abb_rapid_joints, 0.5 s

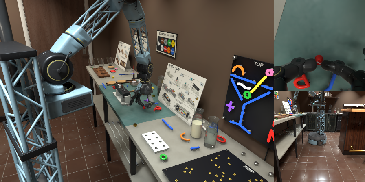R joints 6 45 6 118 -14 18 -82, 618 -7 943, 0 0 -100, -7 100 0, 8, tips 0 -17 158, 30 103 172, 0 14 160, -30 104 172. Torso joints 682. Base. Camera -242 -886 1554, 62 69 -37, 74 -67 0
MoveAbsJ [5.8,44.8,6.1,118.3,-14.3,17.7,-81.7], vmax, fine, tool0;
g_MoveTo 7.7;
Set_thumb [0.0,-17.3,157.9];
Set_index [30.3,103.5,172.2];
Set_middle [0.0,13.8,159.9];
Set_ring [-30.3,104.1,171.6];
Set_torso [682.2];
Set_base [0.0,0.0,0.0];

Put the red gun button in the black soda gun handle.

MoveAbsJ [5.5,37.6,12.8,122.5,-21.5,21.8,-92.2], vmax, fine, tool0;
g_MoveTo 0.0;
Set_thumb [0.0,-13.8,156.4];
Set_index [30.3,94.6,176.2];
Set_middle [0.0,8.9,157.8];
Set_ring [-30.3,95.0,175.6];
